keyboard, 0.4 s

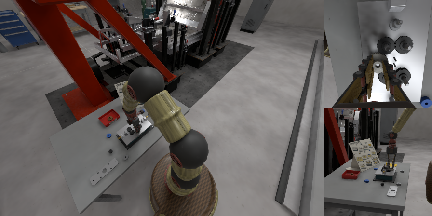R -208 826 452, 0 100 -1, -71 0 70, 19. Base. Camera 923, 0 77 64, 100 0 0

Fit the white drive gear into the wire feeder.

> d1 f3 x7
